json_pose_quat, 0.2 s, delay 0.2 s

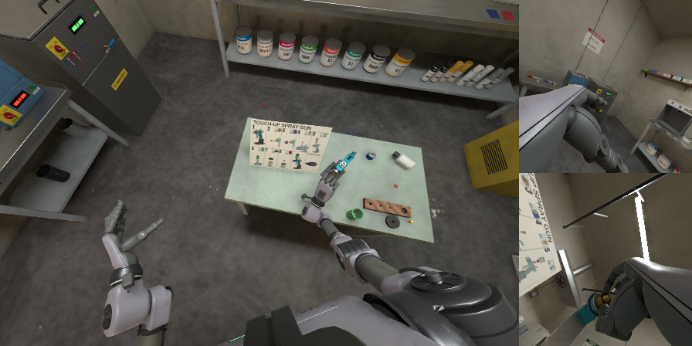R 382 -441 196, 44 -90 3, 29 18 94, 9, tips 16 30 108, 22 63 110, 5 45 63, -12 43 56, -28 40 51. L 384 286 452, 78 -52 -36, -61 -76 -22, 96, tips 15 12 123, 26 -105 124, 5 -106 125, -16 -106 122, -40 -102 103. Base. Head -18 69. Camera 213 -17 958, 34 -11 -93, -31 -95 0
{"right": {"position": [0.382, -0.441, 0.196], "rotation": [0.716, 0.641, 0.274, 0.040], "gripper": 0.009, "thumb": [0.016, 0.030, 0.108], "index": [0.022, 0.063, 0.110], "middle": [0.005, 0.045, 0.063], "ring": [-0.012, 0.043, 0.056], "little": [-0.028, 0.040, 0.051]}, "left": {"position": [0.384, 0.286, 0.452], "rotation": [0.100, 0.755, -0.328, 0.559], "gripper": 0.096, "thumb": [0.015, 0.012, 0.123], "index": [0.026, -0.105, 0.124], "middle": [0.005, -0.106, 0.125], "ring": [-0.016, -0.106, 0.122], "little": [-0.040, -0.102, 0.103]}, "base": [0.000, 0.000, 0.000], "head": [-0.313, 1.201]}

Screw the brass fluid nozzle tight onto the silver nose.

{"right": {"position": [0.383, -0.441, 0.198], "rotation": [0.687, 0.518, 0.473, -0.190], "gripper": 0.018, "thumb": [0.016, 0.024, 0.108], "index": [0.023, 0.069, 0.109], "middle": [0.005, 0.043, 0.071], "ring": [-0.012, 0.040, 0.063], "little": [-0.028, 0.038, 0.056]}, "left": {"position": [0.383, 0.286, 0.451]}, "head": [-0.311, 1.200]}
